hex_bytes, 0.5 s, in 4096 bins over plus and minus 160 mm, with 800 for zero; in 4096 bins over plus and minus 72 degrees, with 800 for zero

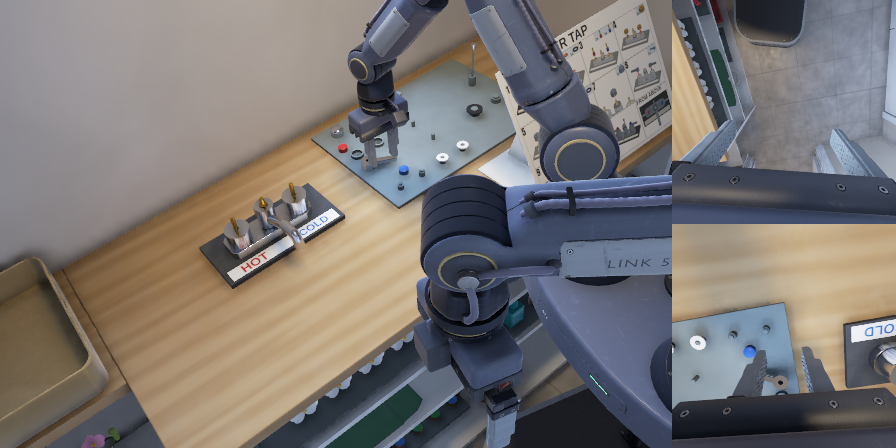R -26 860 1028, 0 100 0, -86 -1 -52, 40. L 47 592 339, 0 100 0, 35 0 -94, 110. Base. Camera 974, -10 71 70, 99 14 0

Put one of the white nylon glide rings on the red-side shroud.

7F52C89707FE80183BA387FC7FD802800800800000800800800
